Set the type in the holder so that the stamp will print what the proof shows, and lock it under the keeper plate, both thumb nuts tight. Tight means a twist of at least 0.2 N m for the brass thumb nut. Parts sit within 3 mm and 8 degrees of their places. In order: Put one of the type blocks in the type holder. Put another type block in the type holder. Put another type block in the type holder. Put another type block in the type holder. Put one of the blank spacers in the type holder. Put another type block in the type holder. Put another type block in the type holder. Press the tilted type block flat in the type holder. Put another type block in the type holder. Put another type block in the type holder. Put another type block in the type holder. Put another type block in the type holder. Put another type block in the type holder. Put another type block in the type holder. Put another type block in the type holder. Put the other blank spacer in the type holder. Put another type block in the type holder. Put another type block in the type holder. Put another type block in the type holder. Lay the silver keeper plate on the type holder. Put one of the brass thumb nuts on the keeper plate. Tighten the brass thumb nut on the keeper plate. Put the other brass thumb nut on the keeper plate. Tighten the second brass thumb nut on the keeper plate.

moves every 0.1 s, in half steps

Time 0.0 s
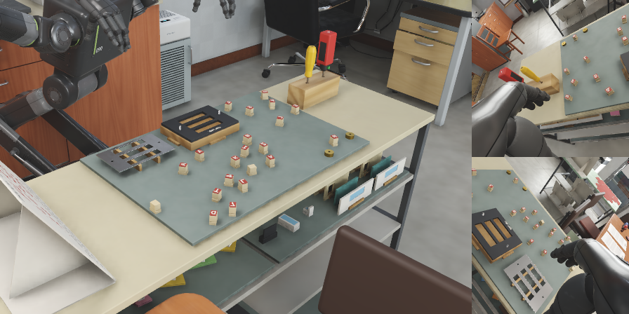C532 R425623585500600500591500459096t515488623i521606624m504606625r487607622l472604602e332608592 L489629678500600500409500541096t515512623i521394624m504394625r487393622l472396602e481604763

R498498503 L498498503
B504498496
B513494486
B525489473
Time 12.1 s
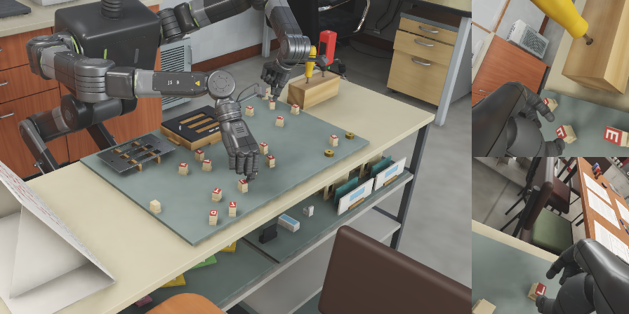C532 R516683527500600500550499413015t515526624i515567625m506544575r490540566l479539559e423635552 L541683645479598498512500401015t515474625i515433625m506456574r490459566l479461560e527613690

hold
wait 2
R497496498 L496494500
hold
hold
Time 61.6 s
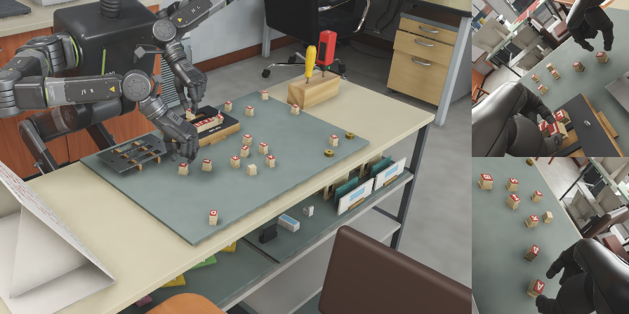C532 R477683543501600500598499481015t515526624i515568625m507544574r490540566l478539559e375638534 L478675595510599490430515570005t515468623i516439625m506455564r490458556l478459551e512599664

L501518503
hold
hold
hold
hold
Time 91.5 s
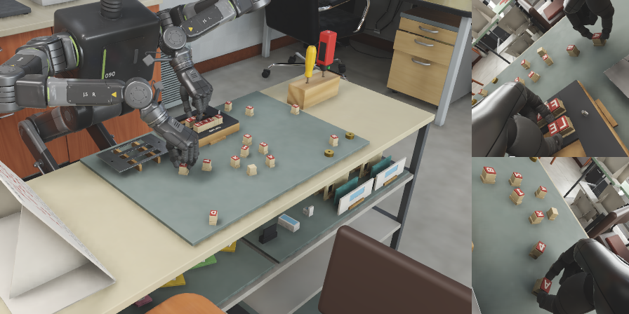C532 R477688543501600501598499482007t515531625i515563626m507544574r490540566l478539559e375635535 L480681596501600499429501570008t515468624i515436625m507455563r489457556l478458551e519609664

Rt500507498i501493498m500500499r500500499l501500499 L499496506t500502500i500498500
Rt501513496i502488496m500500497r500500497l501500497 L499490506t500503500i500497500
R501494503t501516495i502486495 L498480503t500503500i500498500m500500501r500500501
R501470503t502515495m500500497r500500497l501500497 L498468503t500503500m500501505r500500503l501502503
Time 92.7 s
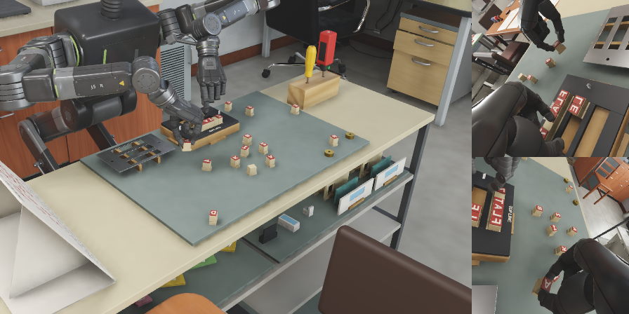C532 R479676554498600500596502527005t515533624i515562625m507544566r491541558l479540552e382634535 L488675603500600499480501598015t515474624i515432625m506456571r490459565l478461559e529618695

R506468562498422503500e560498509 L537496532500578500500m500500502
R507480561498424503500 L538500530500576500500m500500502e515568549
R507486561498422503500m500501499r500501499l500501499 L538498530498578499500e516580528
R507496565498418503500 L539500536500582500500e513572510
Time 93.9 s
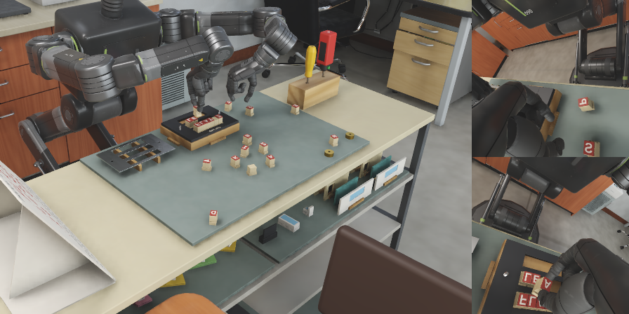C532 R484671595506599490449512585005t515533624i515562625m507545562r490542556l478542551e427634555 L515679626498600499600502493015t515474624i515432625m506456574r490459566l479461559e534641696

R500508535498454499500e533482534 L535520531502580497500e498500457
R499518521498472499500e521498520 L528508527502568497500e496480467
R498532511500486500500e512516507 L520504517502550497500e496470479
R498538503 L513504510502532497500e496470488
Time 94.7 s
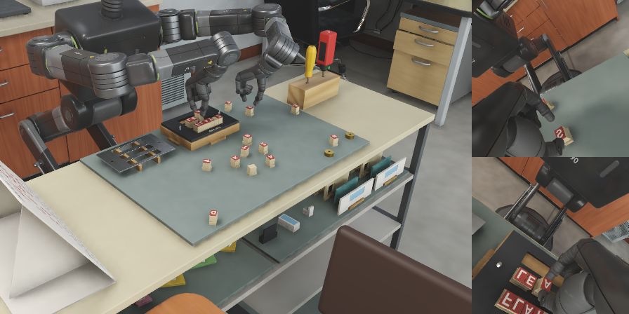C532 R484678601509599490430513570005t515533624i515562625m507545562r490542556l478542551e431635559 L522682632499600500582501443015t515474624i515432625m506456574r490459566l479461559e534636690

hold
hold
L496498500
R495498497 L494498499
hold
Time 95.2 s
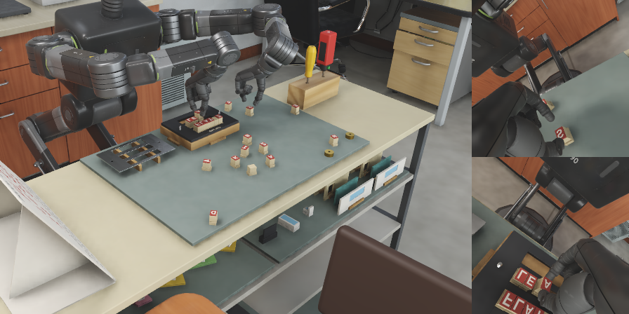C532 R484678600509599490430513570005t515533624i515562625m507545562r490542556l478542551e431635559 L522683632499600500582501443015t515474624i515432625m506456574r490459566l479461559e534636689

hold
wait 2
R497500501
R498502496501500503500
R498504496501500505500t501513496i502485494r500501499
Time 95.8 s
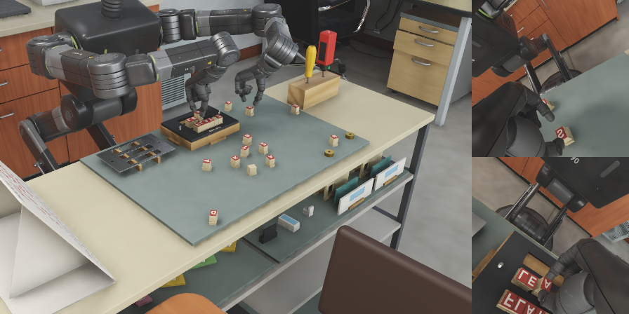C532 R484679600508599491430513570005t515533624i515562625m507545562r490542556l478542551e431635559 L521683632499600500582501443015t515474624i515432625m506456574r490459566l479461559e534636689

R496506500
hold
R495502501502500501500
R498500499507500507500
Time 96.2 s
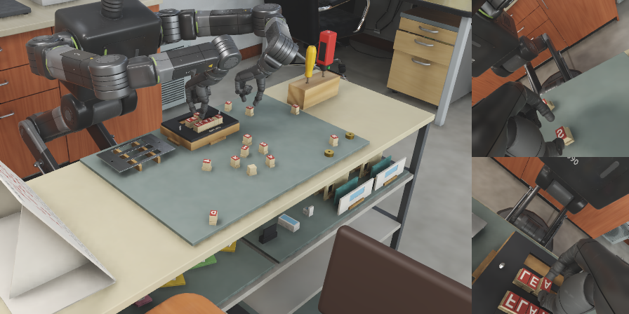C532 R483680600506599491430510570005t515533624i515561625m507545562r490543556l478542551e431636559 L522683632499600500582501443015t515474624i515432625m506456574r490459566l479461559e534636689

R501502494515500514500
R502504492517500515500
R499504495511500509500
hold
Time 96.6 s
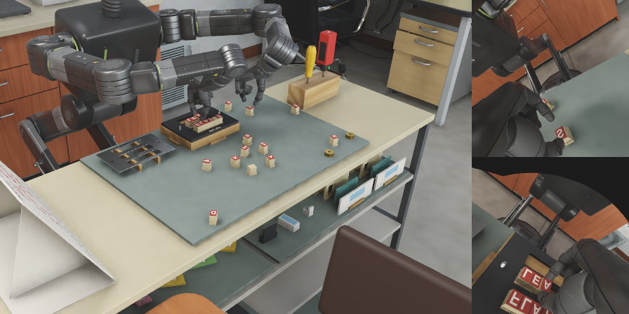C532 R484681599498600501430498571006t515532624i516561624m507545562r490543556l478542551e433640560 L522683632499600500582501443015t515474624i515432625m506456574r490459566l479461559e534636689

hold
hold
R498498499
Rt502515495i502487496
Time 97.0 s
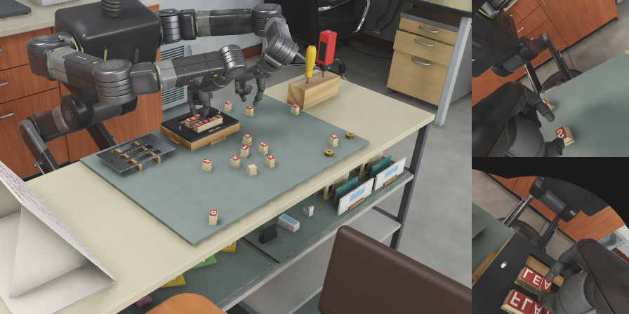C532 R484681599498600501429498571006t515532624i516561624m507545562r490543556l478542551e433640560 L522683632499600500582501443015t515474624i515432625m506456574r490459566l479461559e534636689

hold
Rt501510497i501491497 L498504499t500497500i499503500
Rt500502500i500497499 L498520496t500496500i500504500e499496495
R497500501t500499500i500500499 L499530495i500504500e498494492
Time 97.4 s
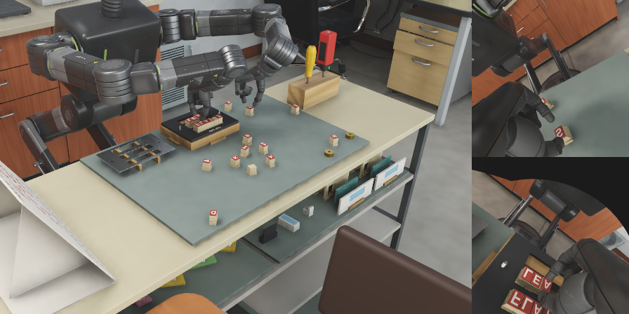C532 R484681599497600501429498571006t515532624i515562625m507545562r490543556l478542551e433640560 L522685631499600500582501443011t515472624i515434625m506456574r490459566l479461559e534636689

Rt500498500i500501500 L498522496t500496500i500505500e499496495
Rt500498500i500502500 L497510498i500505500
R496498502t500497500i500502500 L497502501t500497500
R496494502i500502500 Li501504499
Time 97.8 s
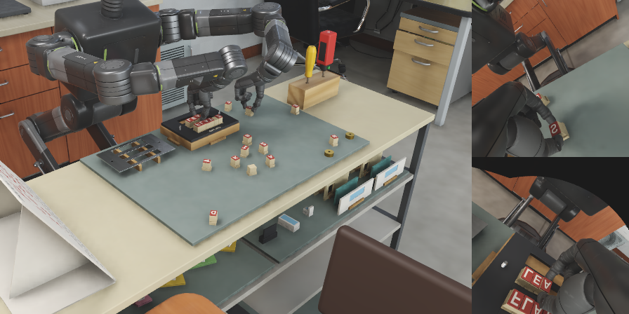C532 R484681599497600501429498571010t515530624i515564625m507545562r490543556l478542551e433640560 L522688631499600500582501443007t515469624i515438626m506456574r490459566l479461559e534636688

R495488501t500497500i500501500 Lt501491498i502509497m500500498r500500498l500500498
R495478501i500499500 L498490499t502485495i503514495m500500497r500500497l501500497
R495464501t500498500i500501500m500499503r500499502l500499501 L498466499m500500497
R498460496500506500500m500499507r500498504l500499504 L496444500500498500500t502484495i502515495m500500497r500500497l501499497
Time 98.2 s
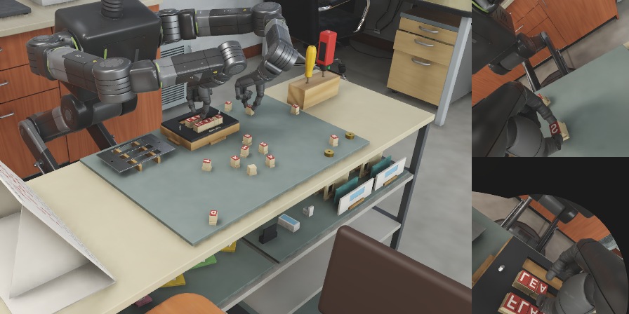C532 R483677599497600501429498571013t515527624i515565625m507545563r490543556l478541551e433638560 L522686631499600500582501443005t515468624i517439625m506456571r490459563l479461557e534635688

R500474481500522500500i500502500m500498507r500498507l500498506e489486491 L490446497500488500500m500500497r500500497
R502492462500542500500i500502501m500498505e472494473 L486462492500474500500m500500497l500499498
R504502439500564500500m499499504l500500502e454502456 L479480485502454501500m500500497r500499497l500500498
R506504424500580500500r500500502l501500502e439506446 L471492478501436503500
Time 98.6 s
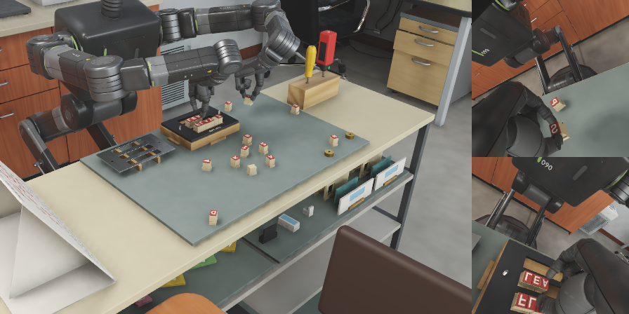C532 R484674593497600501451498587014t515526624i515568625m507542571r490541563l478540557e428636555 L520678629499600500591501458005t515468624i516440625m506456568r490459560l479460554e533632690

R506502417500588500500r500500502e424504444 L466496475500420504500m500500497r500499497l500499498
R506498417501592498500m500501502r500500502e422502448 L462490474500410504500
R505496419499592497500r500500502l500500502e420500454 L459476475500406504500m500500497r500499498l500499498
R506500417498592499500e423500460 L458464472500406504500
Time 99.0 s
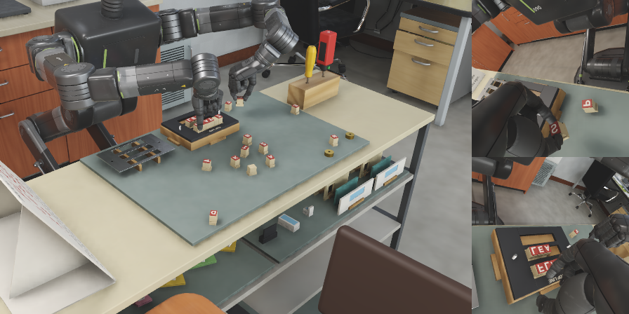C532 R487675576499600502512498599014t515526624i515568626m506543573r490541565l479539558e412637544 L513676624497600500599503516005t515468624i516440625m506456565r490458557l478459552e533632700

R507510415498592499500m500501501e426498467 L458462472497406505500
R507516415498592499500e428496472 L458470472495406504500
R509512416498592499500e433490480 L458482472493406503500
R507506420498588499500e443484486 L460492473495408501500
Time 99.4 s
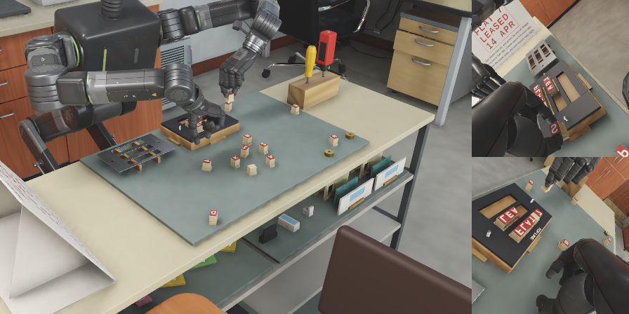C532 R489677559500600502569499572015t515526624i515568626m506544574r490541566l478540560e398635538 L505671617496600496568506573005t515468624i516440625m506456563r490458556l478459551e531628712

R507504427498580499500e456480492 L463496475496416502500
R507504434498574499500e467476496 L467498477495426501500
R507504439498570499500e477476500 L468498480495432501500
R505502442498566499500e485472502 L467498482496432500500e490456478
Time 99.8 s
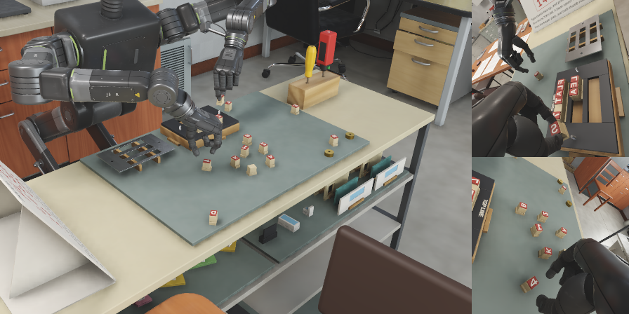C532 R491679545501600501596499526015t515526624i515568626m506544574r490541566l478540560e390631537 L499671612498600492521509597005t515468624i516440625m506456563r490458556l478459551e528621715

R505502442498566499500e494468506 L467496482496432500500e494460459
R506504440500568500500e504466509 L466498479496430500500e501474433
R507502434500572500500e515464514 L468496476496426500500t503484495m500499499r500499499l500499500e505484407
R508504430499578502500 L466498475496424500500e496478380
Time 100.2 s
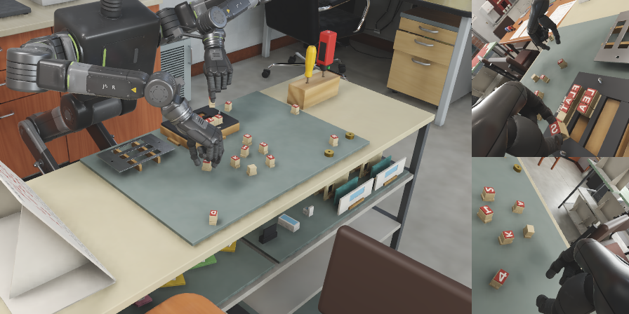C532 R493680532501600501598499479015t515526624i515568626m506544574r490541566l478540560e390624539 L493671608503599490473511596005t515468624i516440625m506455563r490457556l478459551e528615703

R509504424497586501500 L466496475494426499500e478458372
R508504421497590501500 L470498480495436497500e466452383
R509504419497594501500 L478508486497452498500e467466408
R509504419499594502500 L486520492498470499500
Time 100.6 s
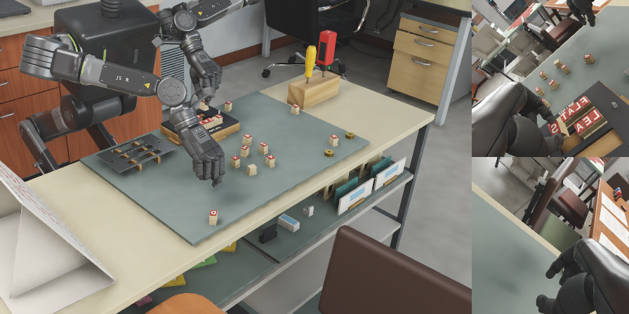C532 R495681516501600500568500427015t515526624i515568626m506544574r490541566l478540560e400619544 L487671604509599489435514575006t516468624i516439625m506455562r490457556l478458551e523607680

R512502418499594502500 L494534499500484500500
R511502425499586502500 L499536502
R510500438497574501500 L499522502
R507498450499560502500
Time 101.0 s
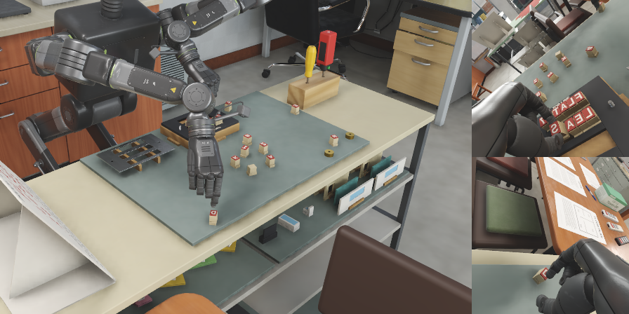C532 R498682500501600500515500401015t515526624i515568626m506544574r490541566l478540560e418624551 L487677603510599490430514570006t516468624i516439625m506455562r490457556l478458551e522609674

R503502464500546500500 L498498503
R500508477500534500500
R498506487500520500500
hold
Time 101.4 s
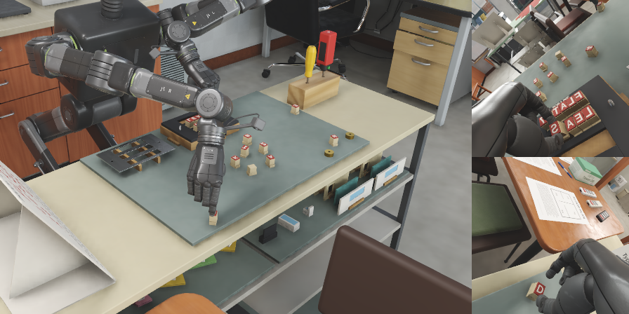C532 R499683493501600500490500401015t515526624i515568626m506544574r490541566l478540560e432634559 L487677603510599490430514570006t516468624i516439625m506455562r490457556l478458551e522609674

hold
hold
hold
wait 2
R496500507 L499498502
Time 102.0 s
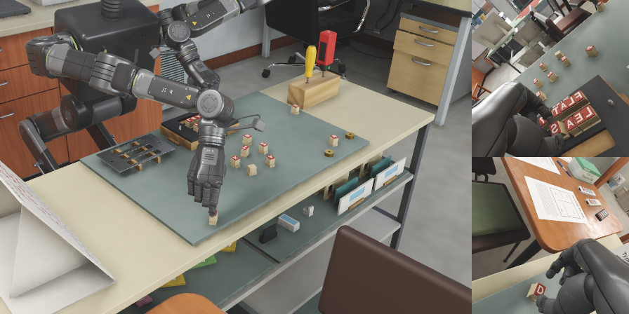C532 R499683493500600500489500401015t515526624i515568626m506544574r490541566l478540560e432635560 L487677603510599490430514570006t516468624i516439625m506455562r490457556l478458551e522609674

hold
L499498502
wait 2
L498500499
L497504498498496499500
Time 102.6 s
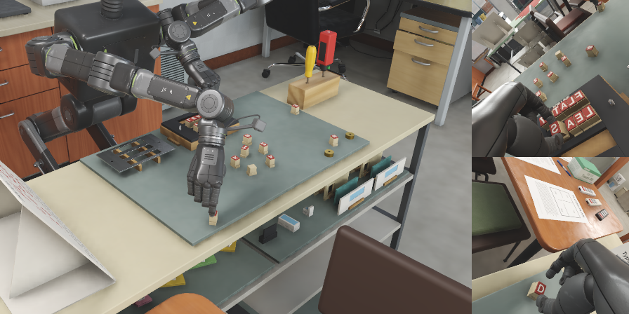C532 R499683494500600500489500401015t515526624i515568626m506544574r490541566l478540560e431634559 L487677603510599490430514570006t516468624i516439625m506455562r490457556l478458551e522609674

L496506495499494497500
L495506497
L496506500
L496504502
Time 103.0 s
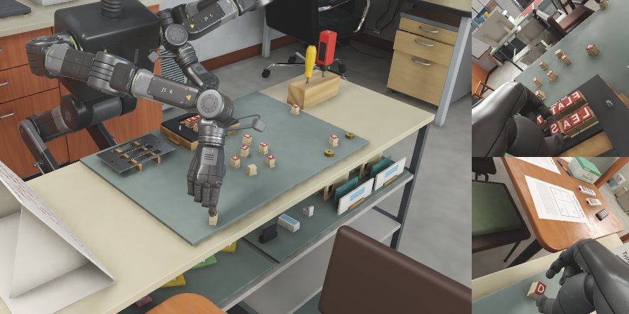C532 R498683494500600500489500401015t515526624i515568626m506544574r490541566l478540560e431634559 L486679602511599490429515568006t516468624i516439625m506455562r490457556l478458551e522609671

L496502502501498503500
L500500500507498507500
L503500495515500514500
L501502494514502516500
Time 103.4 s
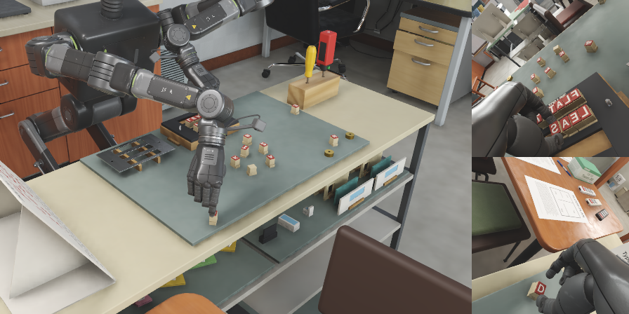C532 R499683494500600500489500401015t515526624i515568626m506544574r490541566l478540560e431634559 L487680602507600495428508568006t516468624i516439625m506455562r490457556l478458551e522610672

L500502496510500511500
L499502497
L498500499502500501500
hold
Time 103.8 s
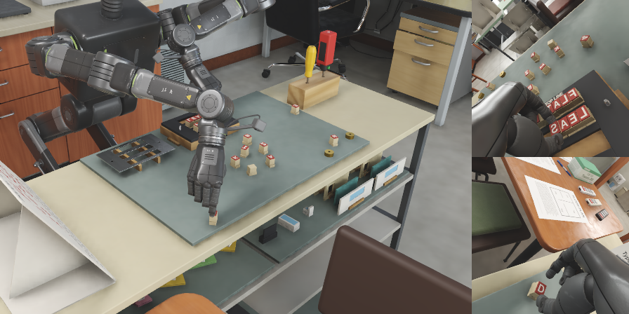C532 R499683494500600500489500401015t515526624i515568626m506544574r490541566l478540560e431634559 L487681602502600500427501569006t516468624i516439625m506455562r490457556l478458551e523611672

Lt504485495
hold
hold
hold
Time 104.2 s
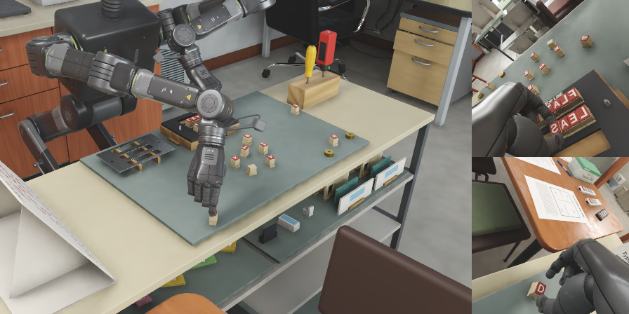C532 R499683494500600500489500401015t515526624i515568626m506544574r490541566l478540560e431634559 L487681602501600500428501569006t516468624i516439625m506455562r490457556l478458551e523611672

Lt502488497i501511496
L497500501t501496499i500504499
Lt500501500i500499500
Lt500501500i500499500
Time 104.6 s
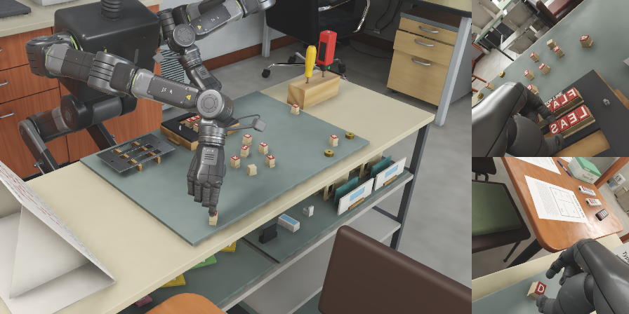C532 R499683494500600500489500401015t515526624i515568626m506544574r490541566l478540560e431634559 L487681602501600500428501569008t516469624i516438626m506455562r490457556l478458551e523612672

L498498503t500502500i500498500
L498496503t500502500i500498500
L498490503t500504500i500495500m500500502r500501501l500501501
L496480502r500501502l501503503e494484506
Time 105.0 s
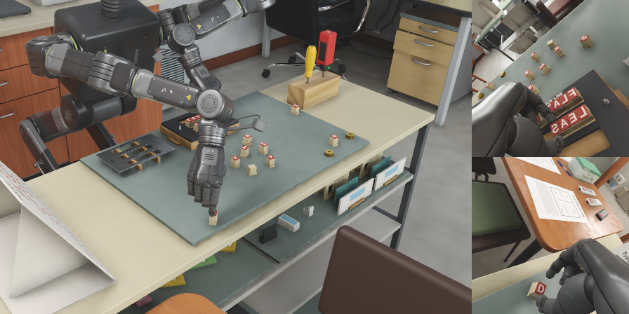C532 R499683494500600500489500401015t515526624i515568626m506544574r490541566l478540560e431634559 L486680602501600500428501569013t516472624i516434626m506455563r490457556l478459551e523611672

L496466502i499497500m500502507r500502506l501503504
L501458505t499501500m500502508r500501504l501501505
L524472515m500502505r500501507
L554488526m500501503r500501505l501501503
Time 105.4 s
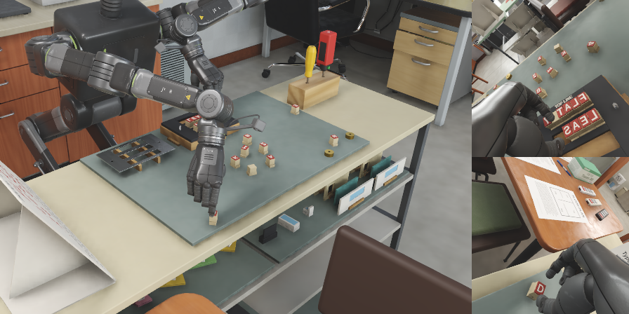C532 R498683494500600500489500401015t515526624i515568626m506544574r490541566l478540560e432634560 L489674604502600500428501569014t515474624i515432626m506457571r490459563l479460557e523608677

L587500541500498500500m500500502l500501502
L612500554m500500502l500500502e533540623
L624498562m500499502
L627498564500498500500
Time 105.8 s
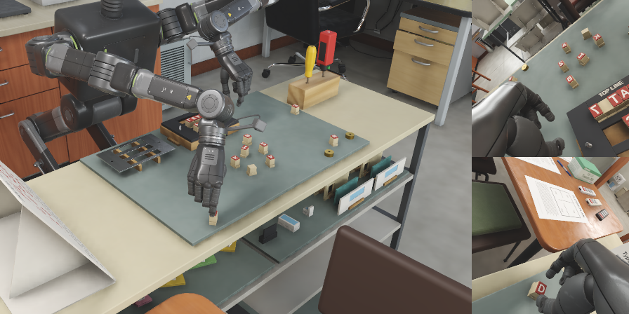C532 R499683494500600500489500401015t515526624i515568626m506544574r490541566l478540560e432634559 L512674615501600499427501568014t515474624i515432626m507457573r490460566l479461559e528616699

L629510562l500500501
R495498501 L631522561500498500500m500499501e495560607
L631530561e488556596
R495498501500502500500 L629528562500498500500e485550578
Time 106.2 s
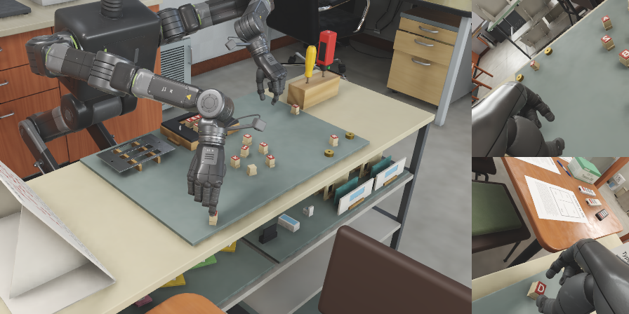C532 R499683494500600500489500401015t515526624i515568626m506544574r490541566l478540560e431634559 L535678626500600499426501567015t515474624i515432626m507456574r490460566l478461560e528628722

L616522556e485540559
L599510549
L571504534
L545504523
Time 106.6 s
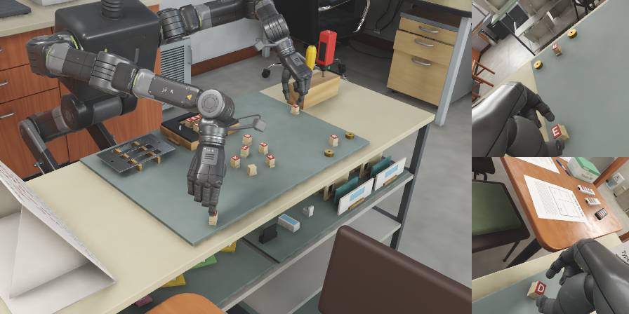C532 R499683494500600500488500401015t515526624i515568626m506544574r490541566l478540560e432635560 L557682637500600500426500567015t515474624i515432626m507456574r490460566l478461560e525635732

L522502511
hold
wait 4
L496496500
hold
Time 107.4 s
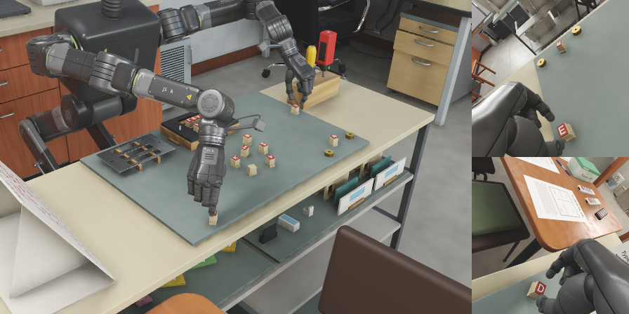C532 R499683494500600500488500401015t515526624i515568626m506544574r490541566l478540560e432635560 L559683638500600500426500567015t515474624i515432626m507456574r490460566l478461560e524636732

L496496500
hold
hold
L497514498t500497500i500504500
L496530495t500495500i500506500
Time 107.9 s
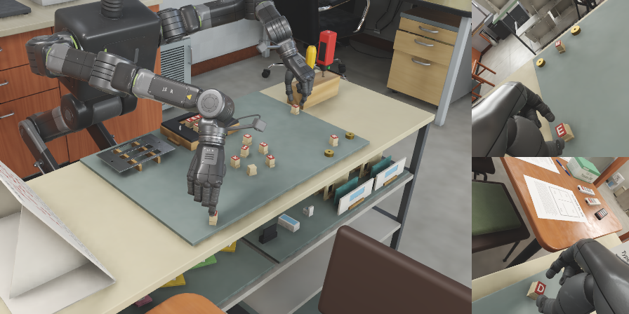C532 R498683494500600500488500401015t515526624i515568626m506544574r490541566l478540560e432635560 L558684637500600500426501567013t515473624i515434626m507456574r490460566l478461560e525636732

L496530495i500506500
L497514498t500496500i500505500
Lt500496500
L497498501t500496499i501507498
